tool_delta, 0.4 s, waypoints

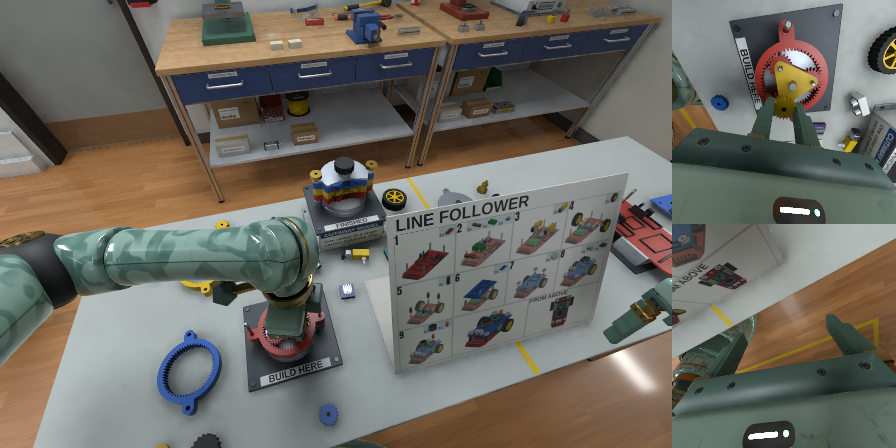R 496 452 154, 0 99 -11, 100 0 1, 110. L -64 477 185, 0 100 1, 8 -1 100, 27. Base. Head 0 50. Camera 567, 0 77 64, 100 0 0

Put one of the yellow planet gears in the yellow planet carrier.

R500500499500501500500 L500501510500500500473 B500500500 E499501
